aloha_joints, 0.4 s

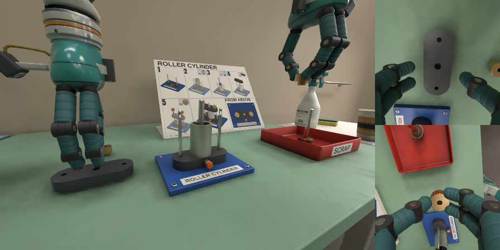R joints 113 74 -64 100 105 -102 -139, 496 -227 185, 1 1 -100, -97 -25 -1, 15, tips 0 -16 145, 12 16 146, -12 16 146. L joints 129 71 -101 128 -77 71 103, 394 157 58, 0 0 -100, 91 41 0, 57, tips 0 38 145, 12 -37 146, -12 -37 147. Torso joints 410. Base. Head 1 13. Camera 193 2 141, 97 2 -22, 2 -100 0
[2.249, 1.245, -1.757, 2.230, -1.350, 1.239, 1.795, 0.45, 0.000, 0.038, 0.145, 0.012, -0.037, 0.146, -0.012, -0.037, 0.147, 1.977, 1.284, -1.123, 1.751, 1.840, -1.789, -2.429, 0.12, 0.000, -0.016, 0.145, 0.012, 0.016, 0.146, -0.012, 0.016, 0.146, 0.410, 0.000, 0.000, 0.000, 0.024, 0.223]

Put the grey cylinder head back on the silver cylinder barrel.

[2.240, 1.234, -1.785, 2.232, -1.377, 1.211, 1.803, 0.46, 0.000, 0.037, 0.145, 0.012, -0.037, 0.146, -0.012, -0.037, 0.147, 1.976, 1.283, -1.124, 1.751, 1.839, -1.788, -2.429, 0.00, 0.000, 0.002, 0.137, 0.012, 0.001, 0.140, -0.012, 0.002, 0.140, 0.410, 0.000, 0.000, 0.000, 0.024, 0.223]
